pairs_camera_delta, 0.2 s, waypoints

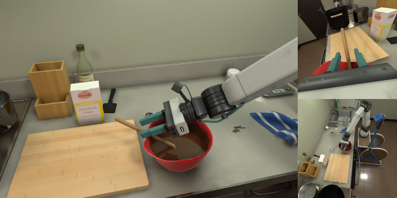R -13 85 647, -92 35 18, -6 -57 82, 42. Camera 578, -1 -82 -57

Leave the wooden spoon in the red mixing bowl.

position x=+1 y=-3 z=-2
